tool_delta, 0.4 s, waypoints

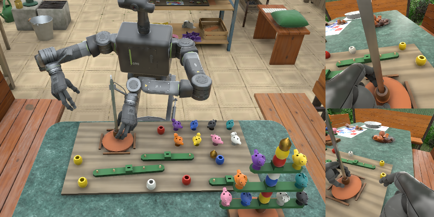R -380 810 1068, 50 87 2, 3 0 -100, 96, tips 15 -12 123, 24 105 124, 6 106 125, -10 40 66, -21 39 60. L -187 928 982, -46 87 -14, -30 0 96, 44, tips 15 -18 124, 24 -77 125, 6 -77 125, -10 -40 66, -21 -39 59. Base. Camera 999, 1 63 78, 100 -2 0

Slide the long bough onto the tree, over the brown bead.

R500500500500500500500t500500500i499500500m500500500r499500500l500500500 L493477460499500503503t500502500i500498500m500499500r500500499l500500500 B500500500
